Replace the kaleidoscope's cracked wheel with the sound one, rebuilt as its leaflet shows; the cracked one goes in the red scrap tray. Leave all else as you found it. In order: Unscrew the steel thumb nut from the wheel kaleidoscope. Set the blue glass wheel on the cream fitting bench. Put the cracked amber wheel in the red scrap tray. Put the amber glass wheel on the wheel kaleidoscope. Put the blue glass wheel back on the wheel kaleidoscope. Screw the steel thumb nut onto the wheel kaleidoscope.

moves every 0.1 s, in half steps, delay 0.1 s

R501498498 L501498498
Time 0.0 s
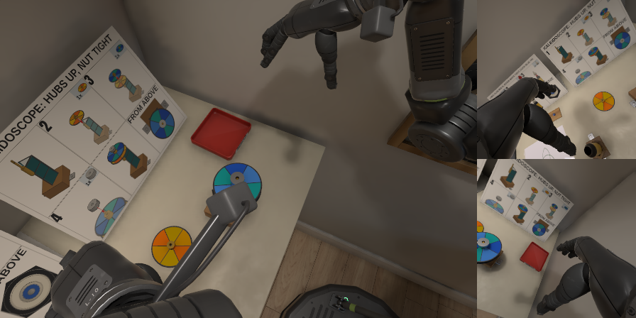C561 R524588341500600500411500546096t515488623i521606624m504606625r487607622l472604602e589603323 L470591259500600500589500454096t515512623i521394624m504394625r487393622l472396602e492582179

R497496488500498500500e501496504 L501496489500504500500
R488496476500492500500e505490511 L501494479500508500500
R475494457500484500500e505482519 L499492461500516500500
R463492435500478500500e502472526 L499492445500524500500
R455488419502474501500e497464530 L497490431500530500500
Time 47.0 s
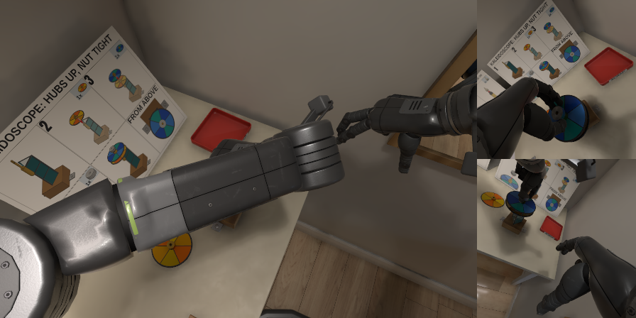C561 R558612316500600500417500556096t515488623i523606624m506606625r490541566l478539560e630617280 L498622308500600500575500433024t514472624i524432626m505434625r490457556l478458550e449559253

L498498499500610500500m500499500r500501502l500501501
L497498497500610500500t500501500l500501502
L497498497500608498500r500501504l501501503e421520450
L497498497500604498500r500500503l501501503
L498498499501598498500m501499500r500500503l501501504
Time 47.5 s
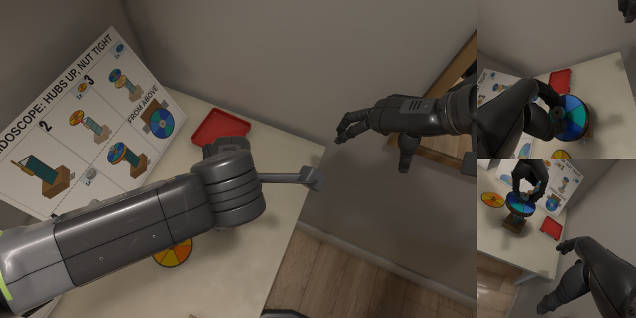C561 R558612316500600500417500556096t515488623i523606624m506606625r490541566l478539560e630617280 L498622307499600499487499401026t514473624i524432626m505433625r490458559l478460553e429563241

L498496500501590498500t501501500r500500503l500501504
L496498501500582498500l500501504
L498498500500580498500r500500502
L498500499500582498500r500500502e504532509
L498498499500586500500l501500501
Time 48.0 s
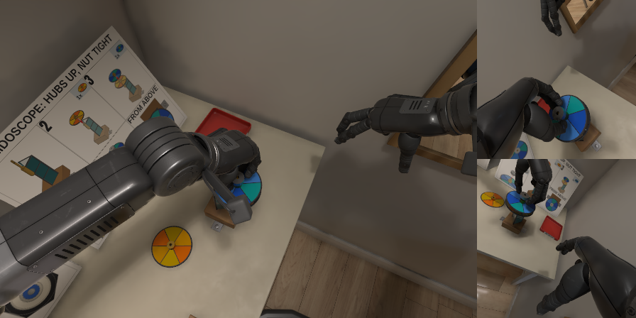C561 R558612316500600500417500556096t515488623i523606624m506606625r490541566l478539560e630617280 L498622308500600500422500438027t515474624i524432626m506432625r490458563l478461558e424572238

L498496499500592500500r500500502
L500500498500598500500r500501501
L500498498500606500500r500501501e569526555
L500498498500610500500r500501501
L500498498500612500500
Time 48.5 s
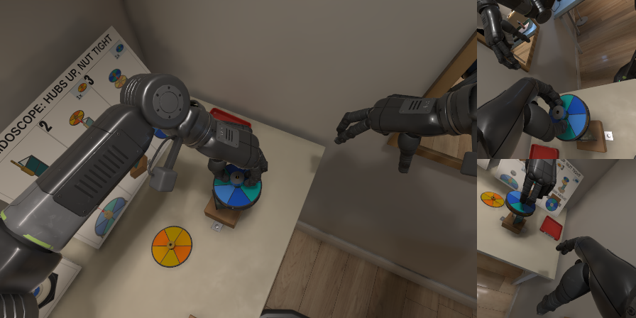C561 R558612316500600500417500556096t515488623i523606624m506606625r490541566l478539560e630617280 L498622308500600500402500522027t515474624i524432626m506432625r490459565l479461559e438580250

L500498498500606502500e613490556
L500498498500594502500
L499496496500572502500e586472530
L499498496500540502500
hold
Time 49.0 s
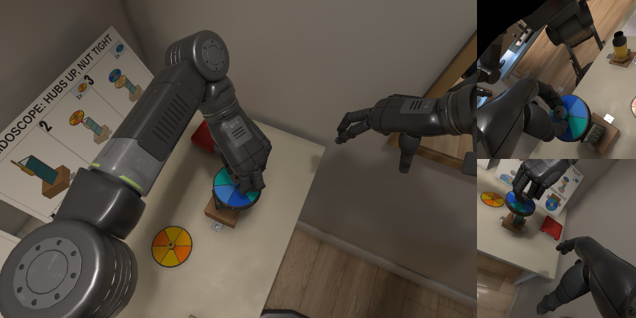C561 R558612316500600500417500556096t515488623i523606624m506606625r490541566l478539560e630617280 L498622308501600500440501580027t515474624i524432626m506432625r490460566l479461559e460576259

hold
hold
hold
Li500503499
L497498497500498502500t500496500i500506499m500504500
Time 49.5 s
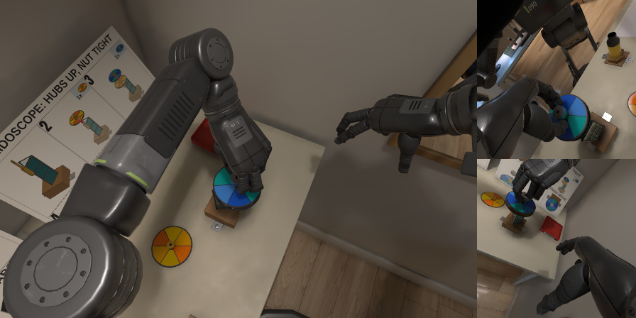C561 R558612316500600500417500556096t515488623i523606624m506606625r490541566l478539560e630617280 L498622308500600500441500581027t515474624i524433626m506432625r490460566l479461559e461576259

L497498497i500506500
L497498497500496500500i500499500m500504500
L500498498500482500500t500496500m500499500
L498498499500464500500t500497499i499503499m500501499
L497498497500434500500t500493498i499508499m500504499r500500498l500500498e425502473
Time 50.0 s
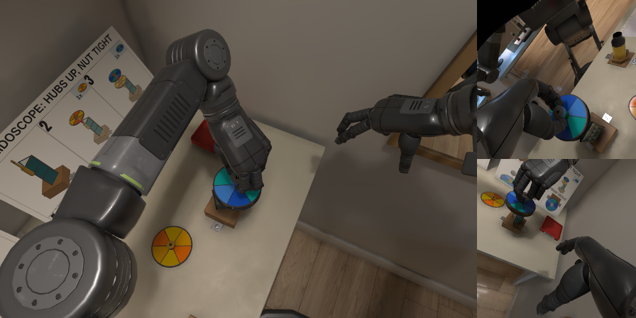C561 R558612316500600500417500556096t515488623i523606624m506606625r490541566l478539560e630617280 L498622308499600500431499572021t515470624i524434625m506434625r490460566l479461559e457577258

L497498497502406500500t501492498m500505499r500500497
L497496497502392500500t501492498i499508498l501500497e389496443
L497498497501388498500t502491497m499504498r500500497
L499498496501390498500t502489497i498508497m499505498r500500497l501499497e415472439
L500498498501394498500t503488497i498508497r500500497
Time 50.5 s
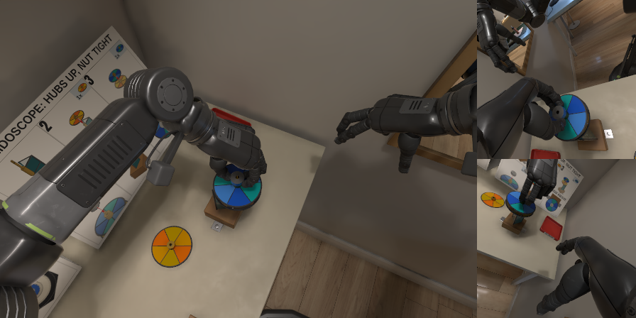C561 R558612316500600500417500556096t515488623i523606624m506606625r490541566l478539560e630617280 L498622308499600500401499490018t514469624i524437625m506437624r490460561l480461555e431574245

L500496498502404500500r500500497l500500498e457434453
L500496498502416500500m500503499r500499497l500500498
L500496498502422500500e500414475
L501496498501424498500
L501496498501428498500r499499498l500499499
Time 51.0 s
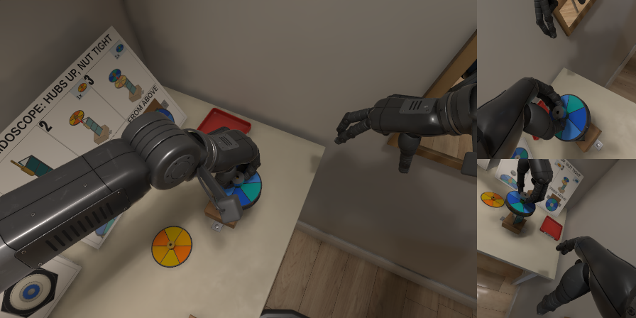C561 R558612316500600500417500556096t515488623i523606624m506606625r490541566l478539560e630617280 L498622308499600500436500424018t515470624i524437625m506438624r491459558l479460552e428555237

L501498496500430500500e526458504
L501498498500422500500e514504515
L501498498500414500500r500499499l500499499e521518528
L501496498502404500500
L502496500500396500500
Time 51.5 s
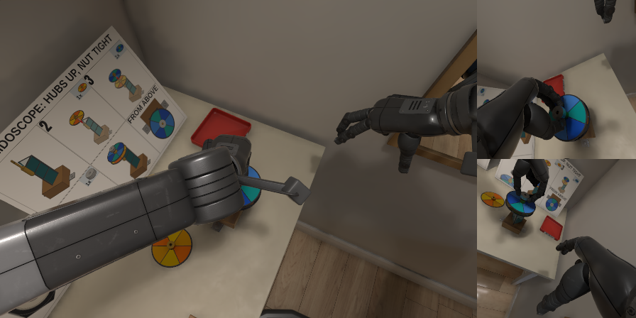C561 R558612316500600500417500556096t515488623i523606624m506606625r490541566l478539560e630616280 L498622308500600500502500400017t514469624i524437625m506437624r490458556l478459551e434552241

L502498500500390500500e584486549
L502498500500388502500
L502496500500386502500e598500548
L502496500500386500500
L502496500500388500500t506488496r500499500e571560546
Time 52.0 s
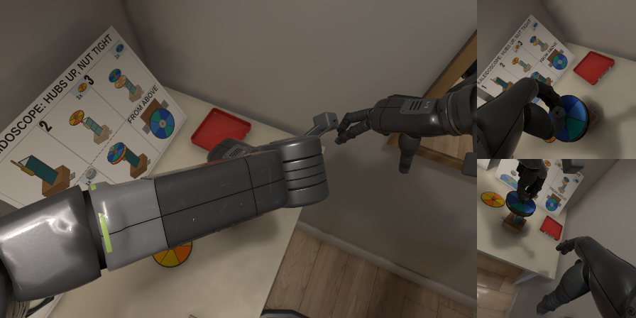C561 R558612316500600500417500556096t515488623i523606624m506606625r490541566l478539560e630617280 L498622308500600501585500447017t513469624i524438625m505437625r490458556l478458551e456551252

Re498500500 L502496500498388500500e557596546
L500498498498394500500
L500498498498410500500m501506498e563526519
L500498498498434500500e551496508
L500498498500466498500
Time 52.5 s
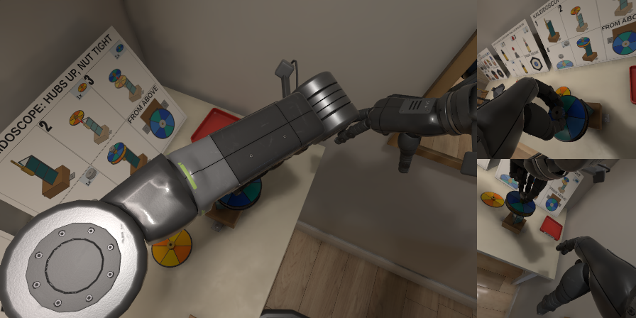C561 R558612316500600500417500556096t515488623i523606624m506606625r490541566l478539560e629617280 L498622308499600501596501527017t514469623i524437625m506436625r490457556l478458551e470563259

hold
L500498498
hold
L500498498500500500500
hold
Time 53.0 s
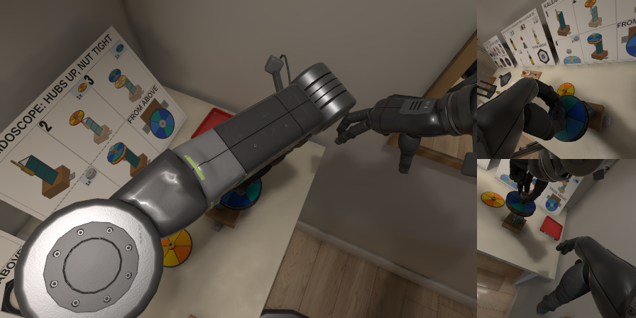C561 R558612316500600500417500556096t515488623i523606624m506606625r490541566l478539560e629617280 L498622308499600502595501532017t514469623i524437625m506436625r490457556l478458551e471563259

hold
hold
L500498498498500499500t503493498i499505499m500504498
L500498498495504497500t501498500i500501500m500501500
L501498498495516497500t500501500i500499500m500499500
L501498498498534499500t500501500i500499500m500498500e481502497
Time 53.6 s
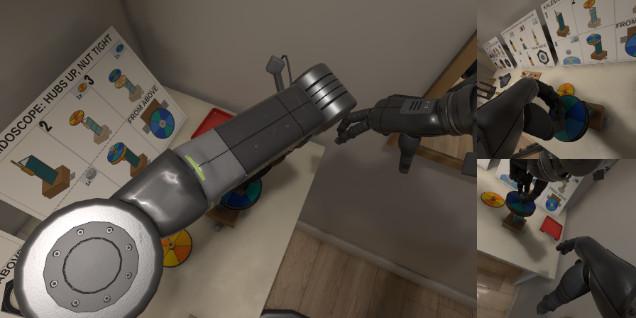C561 R558612316500600500417500556096t515488623i523606624m506606625r490541566l478539560e629617280 L498622308499600501596501527020t514470624i524436625m506435625r490457556l478458551e470562259

L499500496498566499500t500502500i500498500m500498500
Re500502498 L499500494498596499500e433502486
L499496494500610500500e426484477
L499498494500610500500
L499498494500610500500
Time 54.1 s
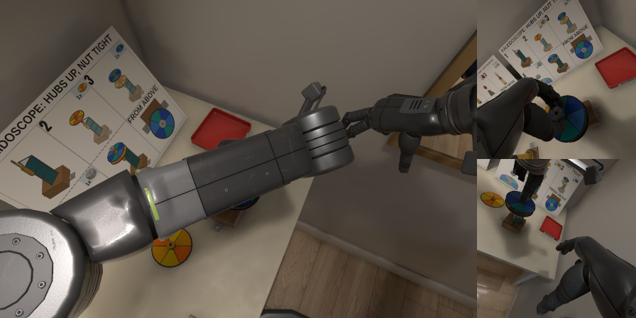C561 R558612316500600500417500556096t515488623i523606624m506606625r490541566l478539560e629617280 L498622308499600500586501450024t514472624i524434625m506433625r490457556l478458551e454560255

L499498496498610500500
L497498497500610500500i500499500r500502502l500501502
L497498497500608498500t500501500m500499500r500503503l500501504
L497498497500608498500e421520450
L497498497500606498500r500500503
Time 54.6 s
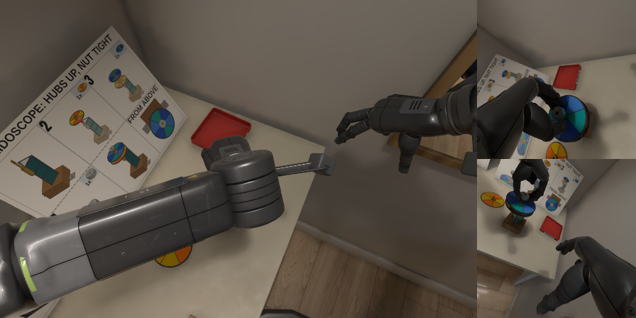C561 R558612316500600500417500556096t515488623i523606624m506606625r490541566l478539560e629617280 L498622308499600500505500400025t514473624i524433625m506432625r490460559l478459554e432562243

L497498497500596498500i499499500r500500503l500500502
L498498499500588498500t501501501r500500504
L498498500500582498500r500500504l500500502
L496498501500582498500r500500504
L498500499500580498500r500500502l500500502e505536511
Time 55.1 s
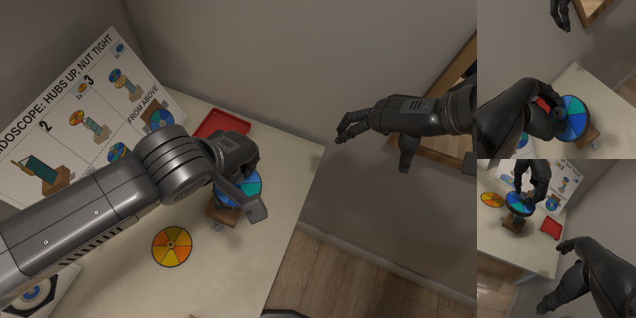C561 R558612316500600500417500556096t515488623i523606624m506606625r490541566l478539560e629617280 L498622308499600500432499427027t515474625i523432625m506432625r490460564l478460557e424570237

L498500499500586498500r500500502
L500498498500592500500l501501502e533538533
L500498498500598500500
L500498500500604500500
L500500498500608500500
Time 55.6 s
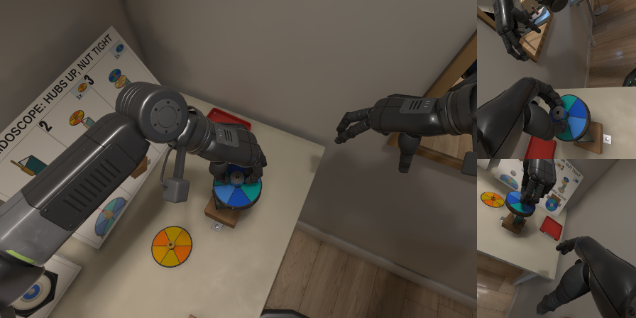C561 R558612316500600500417500556096t515488623i523606624m506606625r490541566l478539560e629617280 L498622308500600500400500492027t515474625i523432625m506432625r490460566l479460559e430578244

L500498498500612500500e604496561
L500498498500608502500
L500496498500594502500
L499496496500572502500e585476528
L497496497500538502500
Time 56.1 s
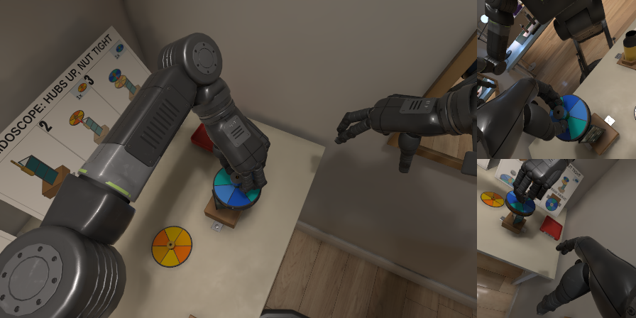C561 R558612316500600500417500556096t515488623i523606624m506606625r490541566l478539560e629617280 L498622308501600500436501577027t515474625i523432625m506432625r490460566l479460559e458577259

L495496497501512504500
hold
L498500499500500502500
hold
hold
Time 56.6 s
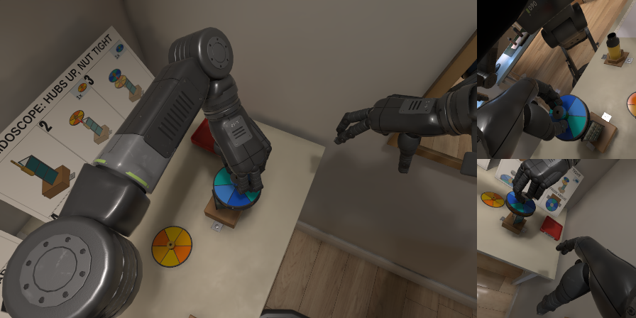C561 R558612316500600500417500556096t515488623i523606624m506606625r490541566l478539560e629617280 L498622308500600500441500581027t515474625i523432625m506432625r490460566l479460559e461576259

Lt500495500i500504500m500504500
Lt500494500i500505500m500505500
L500498498500498500500i500505500m500505500
L500498498500494500500t500497498i500501499m500501499
L499498496500482500500t501491497i499503498m500503498r500500498l500500499
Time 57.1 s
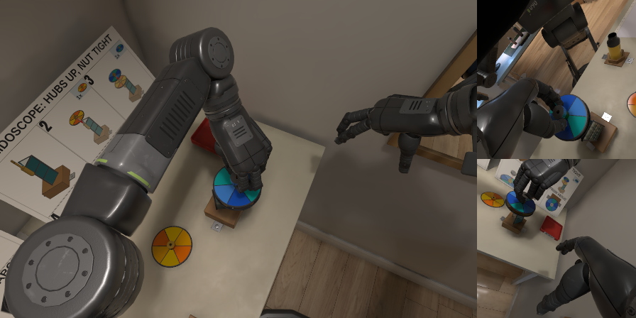C561 R558612316500600500417500556096t515488623i523606624m506606625r490541566l478539560e629617280 L498622308499600500439500579021t515471625i524435626m506436626r490460566l479460559e461576259

L497498497500466500500t501486496i499506498m500505498r500500497l500500497
L497496497502436500500m500505498l501500497e426500475
L499496496502408500500i499507499m500506498r500500497
L499496496502394500500t502487496i499507498r500500497l501499498e392496447
L499496496501390498500l500500498
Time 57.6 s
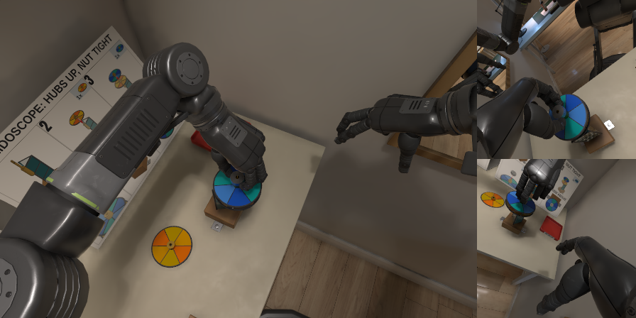C561 R558612316500600500417500556096t515488623i523606624m506606625r490541566l478539560e629617280 L498622308498600500404498529018t514469624i524436625m506436625r490460562l479460556e441577251

L499496496501392498500t503487496r500500497l500500498e415476441
L500496498501394498500l500500498
L501496498501402498500r500500497l500499498e458436455
L501496498501412498500
L501496498502420500500e498416474
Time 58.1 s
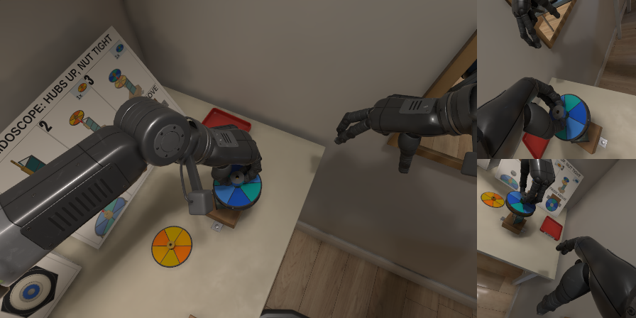C561 R558612316500600500417500556096t515488623i523606624m506606625r490541566l478539560e629617280 L498622308499600500414499449018t515469624i524436625m506437625r491460559l479459553e427568240

L501496498502426500500r499499498l500499498
L501496498502428500500
L501496498500428498500e528452503
L501496498500422500500t504486496r500498499e518498516
L502496500500414500500e524518529
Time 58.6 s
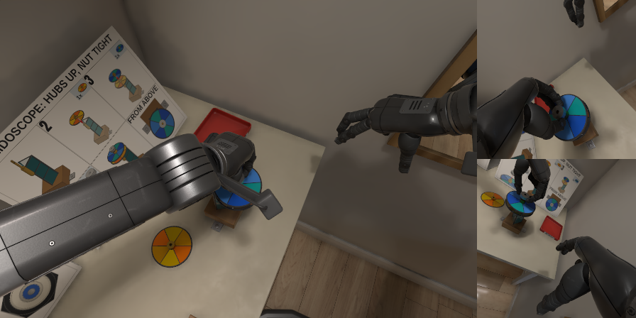C561 R558612316500600500417500556096t515488623i523606624m506606625r490541566l478539560e629617280 L498622307500600499471499404018t514469624i524436625m506436625r490459556l478458551e430551237

L502496500500406500500
L502496500500398502500
L502496500500392502500e588478548
L502496500500390502500
L502496500500388502500
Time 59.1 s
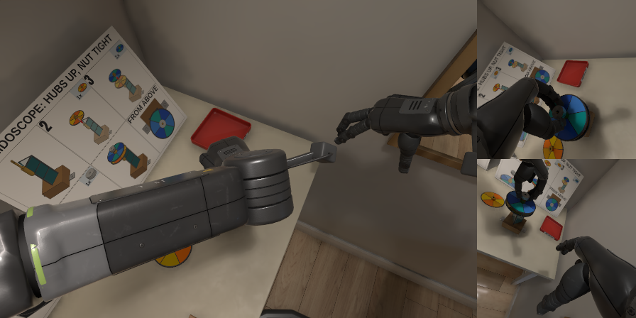C561 R558612316500600500417500556096t515488623i523606624m506606625r490541566l478539560e629617280 L498622307500600500556500417018t514469624i524436625m506436625r490457556l478458551e447549248

L502496501500388502500
L502496501500390502500e574558548
Re501500498 L502496501500392500500e557590546
L500498498498398500500
L500496498498414500500t505488497m500508497e556530519
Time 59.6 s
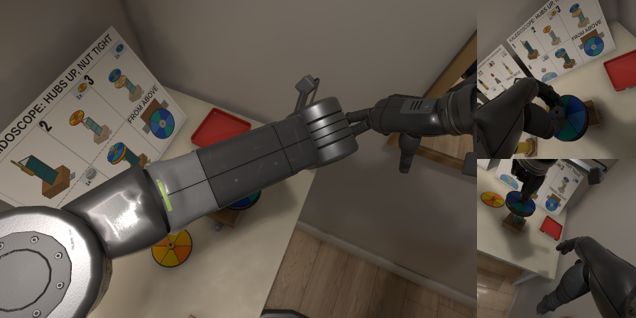C561 R558612316500600500417500556096t515488623i523606624m506606625r490541566l478539560e629617280 L498622308500600501600500498017t514468624i524437625m506435625r490457556l478458551e464563258

L500494498498436500500e548502509
L500494498500458500500e532492502
L499494496500478500500
hold
L500494498
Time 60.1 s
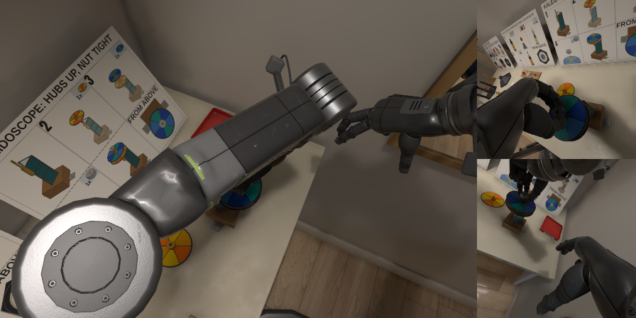C561 R558612316500600500417500556096t515488623i523606624m506606625r490541566l478539560e629617280 L498621308499600501595500532018t516468624i524436625m506435625r490457556l478458551e471562259

hold
Lt503489497m500507497
L500496498t502495499i499502500m500503499
L500498498498502499500t500501500i500499500m500499500
L500498498498512499500t500501500
L500500498498528499500t500502500i500498500m500499500e487502499
L499500496498556500500t500502500i500498500m500498500e466504494
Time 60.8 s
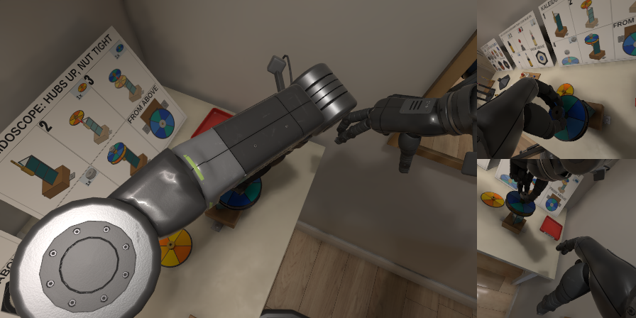C561 R558612316500600500417500556096t515488623i523606624m506606625r490541566l478539560e629617280 L498622308500600500597500522021t515470624i524435625m506433626r490457556l478458551e469562259

L499498494500586500500t500502500i500498500e439506488
L499496494500604500500t500503500i500499500r500500501l500500501e433482480
L499496494500608500500r500500503l500501503
L499498494500610500500r500500503l500502504
L499498496500610498500t500501500r500501502l500501502
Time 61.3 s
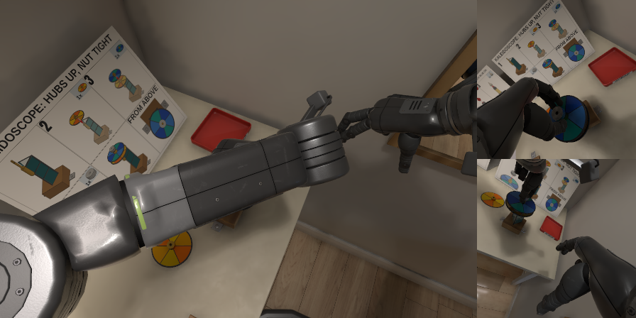C561 R558612316500600500417500556096t515488623i523606624m506606625r490541566l478539560e629617280 L498622308499600500579501439026t515473624i524433625m506432626r490458558l478459553e451559253

L498498499500608498500i500499500m500501499r500503504l501502503
L497498497500608500500r500502504l501502503
L497498497500598500500r500501504e427514454
L497498497500584500500l500500502
L500498498500554498500r500500502
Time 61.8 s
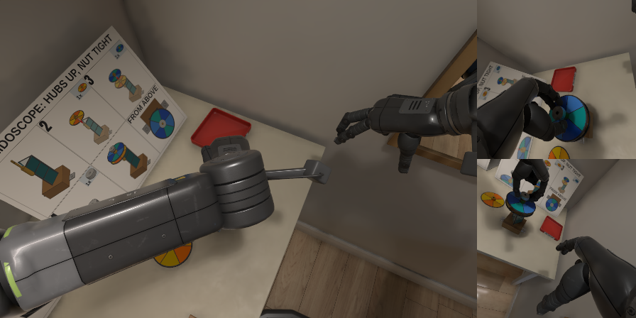C561 R558612316500600500417500556096t515488623i523606624m506606625r490541566l478539560e629617280 L498621308499600500501500400027t515474624i524432625m506433625r490460563l479462557e431562242

L500500498500522498500r500500502l500500501
Lr500500502l501500501
Ll501500501
Lt500499500l500499501
Lt500495500i500504500m500504500
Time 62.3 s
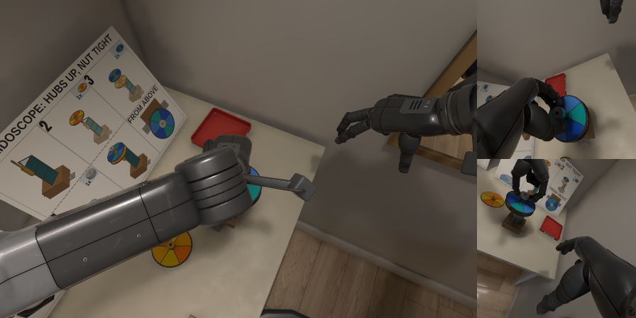C561 R558612316500600500417500556096t515488623i523606624m506606625r490541566l478539560e629617280 L498622308499600500491500400027t515474624i524432625m506433625r490460566l479461559e429563241

hold
L498498499t499500500i500504500m500504500
L498498499500498500500t500498499i499500500m500499500
L498498499500486500500t500492498i499501499m500502499r500500499
L500498498502472500500t501487497i499504499m500504499r500500497l501500497
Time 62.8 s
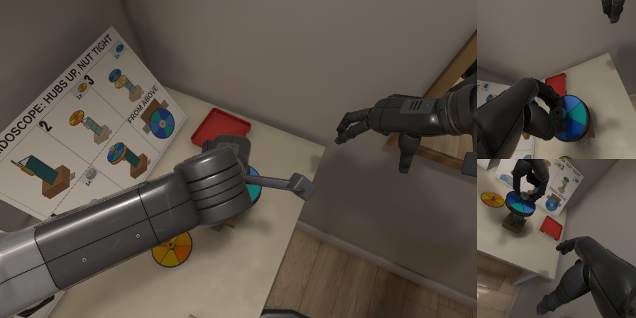C561 R558612316500600500417500556096t515488623i523606624m506606625r490541566l478539560e629617280 L498622308500600500492500400022t515472624i524436625m506436625r490460566l478461559e429563241

L500496498502446500500t501485496i499506499m500506498e534484522
L500496498500418500500m500505498r500500497
L500498500500400500500t502485496i499506498m500506498r500500497l501500498
L500496500500396500500t502486496l500500498e586492548
L500496498500396500500r500500497l500500498
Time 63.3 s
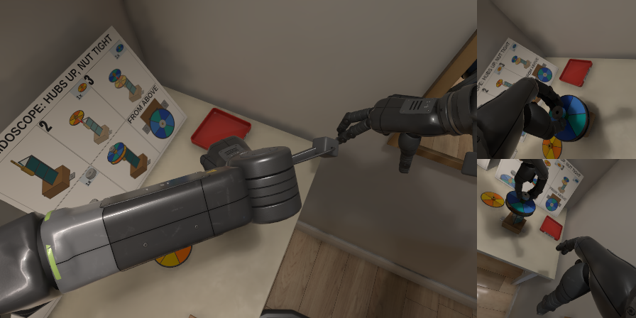C561 R558612316500600500417500556096t515488623i523606624m506606625r490541566l478539560e629617280 L498622308501600500561500420018t514470624i523437625m506437625r490460561l479461555e444560250

L500498498500396502500r500500497l500500498e590500537
L501498498500396502500
L502496500500396500500r500499498l500499498
L500496498500404500500
L500498498500416500500e564506517
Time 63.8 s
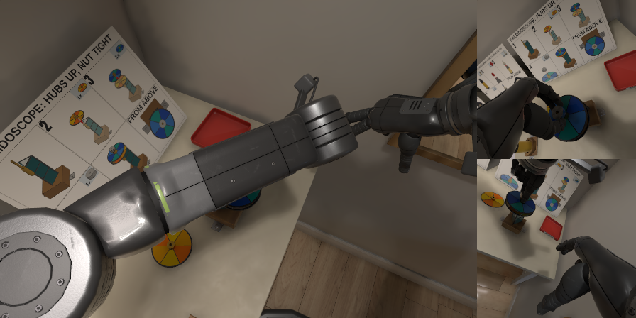C561 R558612316500600500417500556096t515488623i523606624m506606625r490541566l478539560e629617281 L498621308500600500600500498018t514470624i523436625m506437625r491459558l479460552e463564258

L500496498500436500500t503486496r499499499l500499499e551488508
L500492498500460500500e536488505
L500494498500480500500e521494503
L500498498500492500500r500499499l500499499
hold
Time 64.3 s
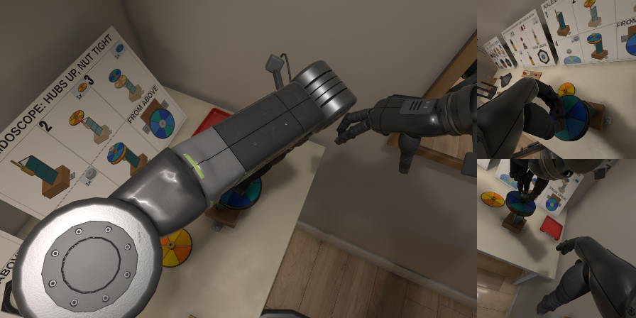C561 R558612316500600500417500556096t515488623i523606624m506606625r490541566l478539560e629617280 L498621308500600500595500532018t516469624i523436625m506437625r490459557l478459551e470562259

hold
Rt500504501i500493501m500496500 L500482498e508486498
Rt500509501i500487501m500491500 L500468498e506472492
Rt500511501i501486501m500488500 L493460498500506500500e502466491
Rt500513500i501489500m500488500 L485464500500516500500e488478493
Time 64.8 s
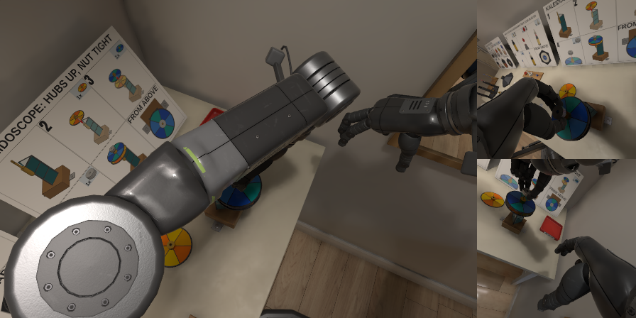C561 R558612316500600500417500556084t515496624i523593626m506598625r490541566l478539560e629617280 L498616308500600500595500530018t516469624i523436625m506437625r490458556l478458551e471558258

Rt500512500i500489500m500488500 L474472502500538500500e460488489
R495498497t500512500i500489500m500488500 L463486507500560500500e441492486
R483498496t500513500i500489500m500488500 L453494510500576500500e426480475
R467498492t500512500i500495500m500488500 L449496511500584500500e421470466
R443496487502498500500t500509500i500495500m500495500e477486524 L449496511500584500500t500487496m500506497r500499500e417472457
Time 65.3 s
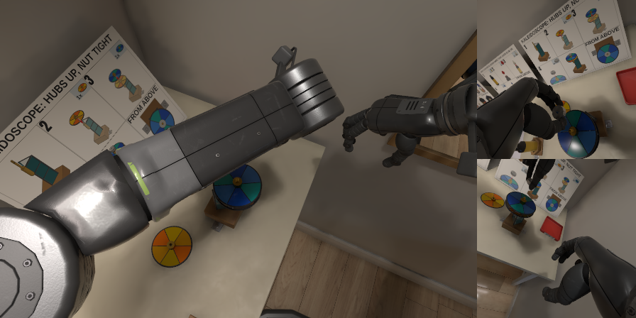C561 R555612316500600500417500556047t515516624i524577626m506578625r490541566l478539560e627617282 L489613311500600500597500477018t516469624i523436625m506437625r490458556l478458551e455553253

R424498486t500502500i500496500m500495500e463482534 L451498510500582500500e408494455
R410496485500496500500t500498500i500499500m501500500 L449496511500582500500
R401500484t501512498i499493499m500492498r500500498l501500499 L449498511500584500500
R395498483500496500500t500501500i500499500m500498500r500499500l501500500 L447498511502586500500
R396498481500496500500t500511498i499494499m500494499r500500499l500500499 L449498509501584498500
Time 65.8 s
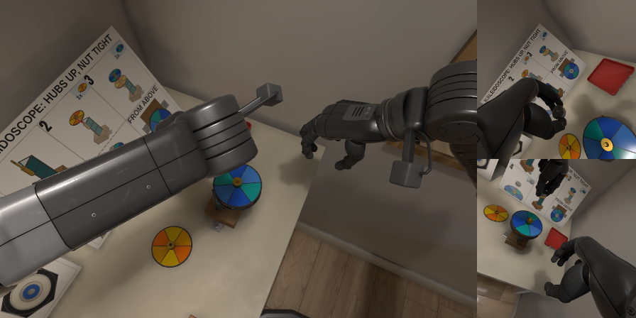C561 R532613313500600500415501553031t516525624i523571625m506571624r490540566l479539559e610615292 L476613314499600500555500416018t516469624i523436625m506437625r490457556l478458551e431554240

R398498480500496502500t499496501i500503500m500502501r500500501l500500501 L449496511500584498500e427528440
R401498482502496501500 L449498511500584500500e438528443
R403498483502496501500 L451498512502582500500e451532454
R410498485 L453496512501578498500
R429508487500498500500m500501500 L453498512500574498500
